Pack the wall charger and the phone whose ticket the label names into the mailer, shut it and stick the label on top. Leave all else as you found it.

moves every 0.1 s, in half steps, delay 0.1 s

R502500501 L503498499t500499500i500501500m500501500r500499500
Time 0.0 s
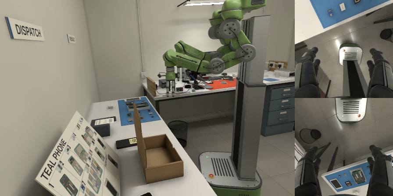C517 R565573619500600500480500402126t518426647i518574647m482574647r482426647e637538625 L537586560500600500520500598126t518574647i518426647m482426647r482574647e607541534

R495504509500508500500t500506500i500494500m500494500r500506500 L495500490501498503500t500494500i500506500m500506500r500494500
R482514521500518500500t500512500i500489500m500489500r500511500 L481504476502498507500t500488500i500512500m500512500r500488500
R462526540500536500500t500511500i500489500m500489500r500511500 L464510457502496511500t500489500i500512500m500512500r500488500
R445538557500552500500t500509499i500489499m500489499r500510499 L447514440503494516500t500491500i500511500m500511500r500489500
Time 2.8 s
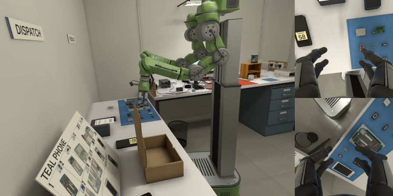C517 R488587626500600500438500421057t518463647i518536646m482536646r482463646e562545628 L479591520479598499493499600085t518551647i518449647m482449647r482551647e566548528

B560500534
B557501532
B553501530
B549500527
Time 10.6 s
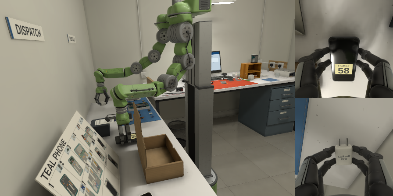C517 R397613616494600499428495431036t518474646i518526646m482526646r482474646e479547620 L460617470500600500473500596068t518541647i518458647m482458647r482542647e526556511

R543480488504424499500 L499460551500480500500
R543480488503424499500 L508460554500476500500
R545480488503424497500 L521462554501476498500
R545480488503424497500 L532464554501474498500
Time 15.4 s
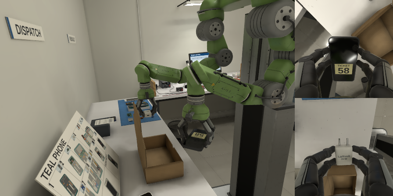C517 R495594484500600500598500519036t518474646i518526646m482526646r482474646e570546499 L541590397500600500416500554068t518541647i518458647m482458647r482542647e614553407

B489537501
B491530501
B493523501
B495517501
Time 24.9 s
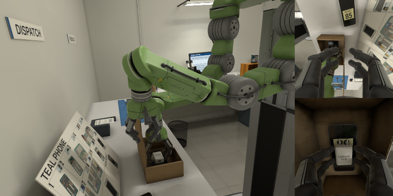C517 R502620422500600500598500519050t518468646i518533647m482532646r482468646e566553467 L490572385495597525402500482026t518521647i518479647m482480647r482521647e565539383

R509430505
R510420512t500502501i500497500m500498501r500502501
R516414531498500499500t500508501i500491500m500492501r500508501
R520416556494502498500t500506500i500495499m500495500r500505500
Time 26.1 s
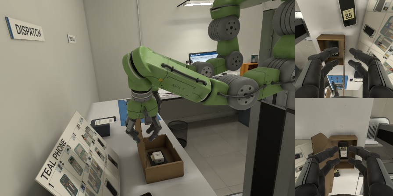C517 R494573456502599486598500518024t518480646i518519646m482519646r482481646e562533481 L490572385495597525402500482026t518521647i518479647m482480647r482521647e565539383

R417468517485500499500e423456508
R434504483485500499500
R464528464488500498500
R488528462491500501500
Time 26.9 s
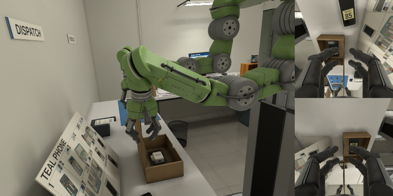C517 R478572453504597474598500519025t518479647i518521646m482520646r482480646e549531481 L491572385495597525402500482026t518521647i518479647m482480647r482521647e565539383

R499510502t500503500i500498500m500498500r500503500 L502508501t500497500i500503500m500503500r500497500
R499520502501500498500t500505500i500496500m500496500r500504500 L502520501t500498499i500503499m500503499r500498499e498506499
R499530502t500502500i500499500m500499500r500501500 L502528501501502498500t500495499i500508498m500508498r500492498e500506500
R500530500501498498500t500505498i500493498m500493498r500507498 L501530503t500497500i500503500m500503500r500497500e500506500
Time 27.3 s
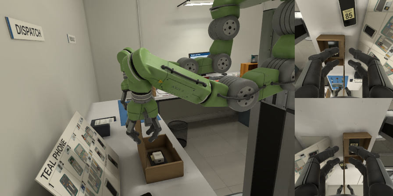C517 R477575453505597475598500519020t518483647i518518646m482518646r482482647e548532481 L490575385495597525402500482021t518519646i518482646m482482646r482518646e565540383

R502530501t500501500i500498500m500498500r500502500 L501528503t500498499i500503499m500503499r500497499
R502522501t500503499i500497499m500497499r500503499 L501522503t500500501i500499501m500499501r500501501
Rt500505498i500494498m500494498r500506498 L502512501t500497501i500503501m500503501r500497501
R502502501t500504501i500497501m500497501r500503501 L503504499500500500500r500498501
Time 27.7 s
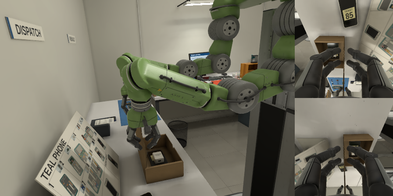C517 R477580453506597475598499520014t518485646i518515646m482515646r482485646e548535481 L490580386496597526402501483016t518516646i518485646m482485646r482515646e565542383

L503498499t500495500i500504500m500504500r500496500
Rt500502502i500499502m500499502r500501502 Lt500495500i500505500m500505500r500495500
Rt500505500i500496500m500496500r500504500 Lt500495500i500505500m500505500
Rt500506500i500495500m500495500r500505500 Lt500495500i500505500m500505500r500496500
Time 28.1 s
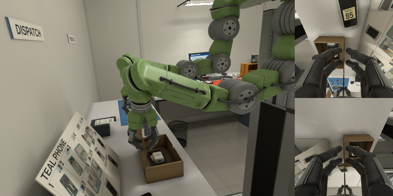C517 R477580453506597475598499519007t518489647i518512647m482512647r482488647e548535481 L490580386497597526401501483005t518510647i518489647m482489647r482511646e565542383

Rt500506500i500495500m500495500r500505500 Lt500495500i500505500m500505500r500495500
R504498501500502500500t500501500i500498500m500498500r500505500 L504498501500498500500t500499500i500502500m500505500r500495500
R506500500501512498500t500504498i500495498m500495498r500504498 L506500502501488498500t500498499i500504499m500503499r500498499
R510500502501524496500t500507496i500490495m500490495r500508495 L510500502499476496500t500494497i500509496m500508496r500493496
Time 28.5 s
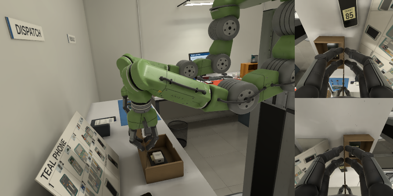C517 R477580453506597475598499518001t518493648i518509647m482509647r482493647e549535481 L490580386496597526402501482001t518508647i518491648m482492648r482508647e566542383

R515500501502536494500t500508496i500490495m500489495r500508495 L514500503499464496500t500491496i500511495m500511494r500491495
R517498500502544494500m500490495 L515498505499456496500
R517498500502546494500r500507497 L516498508500454494500
R516498497502546494500 L516498508501454492500t500492496
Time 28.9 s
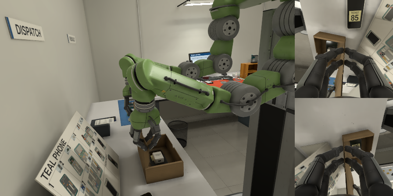C517 R479581453503597475600495492000t518493647i518508646m482508646r482494646e553539481 L492580386493597524410504457000t518508647i518493647m482493647r482507646e569546384

R516496497503546492500 L514498509501452492500i500508496
R517498495501548492500 L513498511502452494500
R515498495500548494500 L513498511502452494500
R515498493500548494500 L513498511504452495500
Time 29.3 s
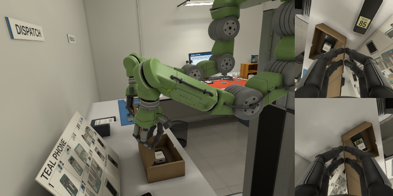C517 R482581453499597476591491460000t518493647i518508646m482508646r482494646e556542481 L495580388490597522429508430000t518508647i518494646m482493647r482507646e572549385

R516498491499546496500 L512498513504452495500
R516498491499546497500 L512498515501452496500
R516500491499548497500 L512500515501452498500
R517500489499548497500 L511500517503454499500
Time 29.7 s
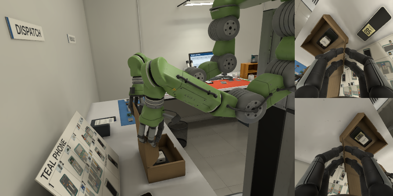C517 R484580451493597477573489433000t518493647i518508646m482508646r482494646e560546481 L496580390485597519457511410000t518508647i518493646m482493646r482508646e575553387

R515500488499548497500 L509500516503454499500
R513500488498546499500 L509500516502452501500
R517502489496546505500 L513502517501452504500
R525506490496544511500e548526502 L518504519498454510500e516514508
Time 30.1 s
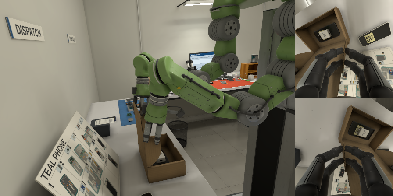C517 R487580449486597479547488412000t518493647i518508646m482508646r482493646e565551480 L498580393479597514489512401000t518508647i518493646m482493646r482508646e579558390

R531510492498542518500 L525508520496458516500
R536514494496538522500 L531512520496462524500
R543522499495528532500 L538522518494472534500
R545528504494516540500 L544528514492484540500
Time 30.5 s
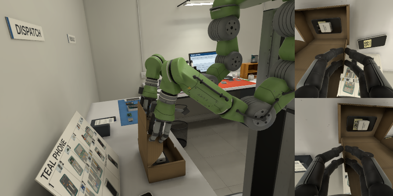C517 R492582448468593483522490403000t518493647i518508646m482508646r482494646e581558483 L502582396464593504516510402000t518508647i518493647m482493646r482508646e593566393

R547536506493506544500 L547536511491494543500
R544540507492500546500 L543540509490500545500
R540546508492498546500t500508496r500506498 L540546508489502547500
R536548507491498548500 L536548507489502547500
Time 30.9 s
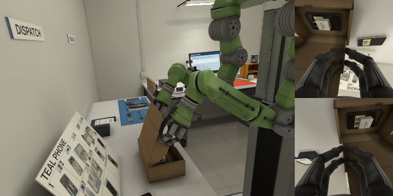C517 R501588449440577481520491402000t518494647i518508646m482508646r482494646e607565494 L511587398437578495518509402000t518508646i518493646m482493646r482507645e623571391

R531552507493500549500 L532552505489502547500i500509496r500493498
R530554506494500547500 L528554504488500545500
R523548506496498539500 L524550504490500539500
R518540502497498531500t500506497i500493497m500493497r500504498 L518542504491502531500
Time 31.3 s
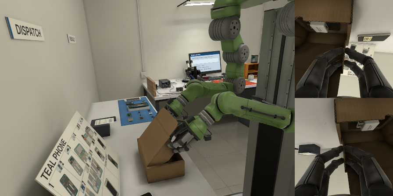C517 R507596451418553477523494403000t518493647i518508646m482508646r482494646e624564506 L517596399416553490516506401000t518508646i518493646m482492646r482507646e644568383

R510526502498498518500t500502499i500498499m500497499r500501499 L509528503494502517500
R504514499t500499500i500501500m500501500r500499500 L503516503498502506500
Rt500499500i500502500r500499500
Rt500499500i500502500m500502500r500498500
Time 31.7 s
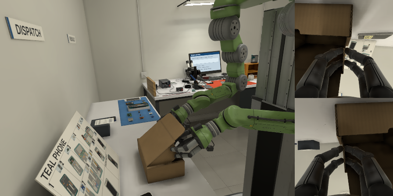C517 R508600451413543476525495403001t518491647i518509646m482509646r482492646e626563508 L519599400410543489514505401000t518508647i518493646m482493646r482507646e647566380

Rt500498499i500503500m500503500r500498500
Rt500494499i500506500m500506500r500494500
Rt500492499i500506500m500507500r500493500
R498500499m500505501r500494501
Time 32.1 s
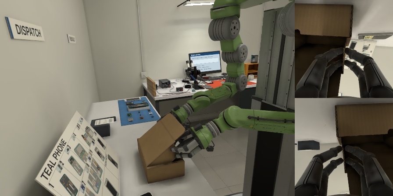C517 R508600451413543476525495403010t518487646i518513646m482513646r482488646e626563508 L519599400410543489514505401000t518508647i518493646m482493646r482507646e647566380

Rt500497501r500496501
R502498501
R519490505502500501500t500501500i500501500
R540482508504500501500t500500499i500502501m500501500r500498500
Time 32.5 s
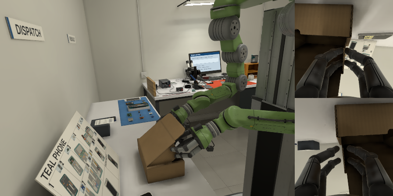C517 R509600451413543476525495403018t518482647i518516646m482517647r482484647e627563509 L519599400410543489514505401000t518508647i518493646m482493646r482507646e647566380

R562480505511496504500
R573480499524490509500t500499500
R575484487543480516500i500501500
R570482476558474523500
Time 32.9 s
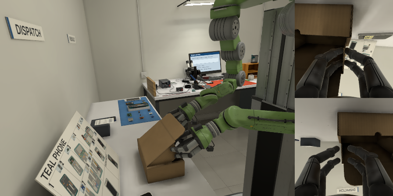C517 R522596451412542477529508405020t518482646i518518647m482518647r482482647e625558525 L519599400410543490514505401000t518508647i518493646m482493646r482508646e647566381

R557476472564474528500
R542468471568474529500
R527460472570476525500
R517454472571476526500
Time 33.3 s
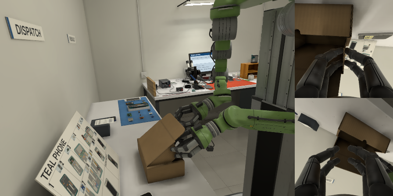C517 R533590446409536478540554426021t518482647i518518647m482518647r482482647e607557533 L518599400410543489514505401000t518508647i518493646m482493646r482508646e647566380

R506452472571478526500 Li500510495m500509496
R494454475570478525500
R486456474568480523500
R484462473567482522500
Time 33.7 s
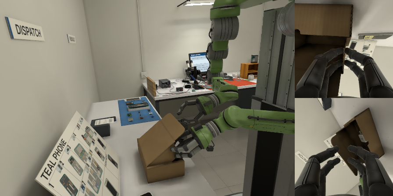C517 R533580441407530480535588468021t518482647i518518647m482518647r482482647e603559529 L518599400410543489514505401000t518508647i518493646m482493646r482507646e647566380

R485474476555486518500
R488484481540490514500
R493494489521494507500
R498498495508498503500
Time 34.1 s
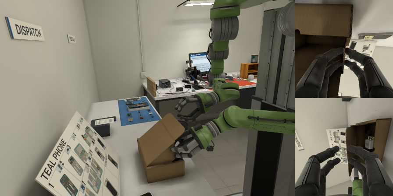C517 R530575437405526481525597504021t518482647i518518647m482518647r482482647e603560524 L518599400410543490514505401000t518508647i518493646m482493646r482507646e647566380

hold
hold
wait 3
R498502499
hold
